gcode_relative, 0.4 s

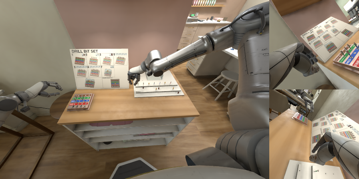R 612 -127 89, 4 6 -100, 50 86 7, 3, tips 16 36 134, 17 65 136, 6 47 80, -11 43 71. L 669 382 76, 47 -33 -82, -67 47 -57, 15, tips 16 -35 134, 24 -66 136, 6 -66 135, -11 -67 131. Base. Head -14 45. Camera 134 -19 518, 68 -17 -71, -24 -97 0

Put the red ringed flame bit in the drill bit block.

T1 G91 G1 X-2.0 Y-93.5 Z-0.8 A0.4 B-0.1 C6.8 S3.5
T2 G91 G1 X0.0 Y0.0 Z0.0 A0.0 B0.0 C0.0 S14.3
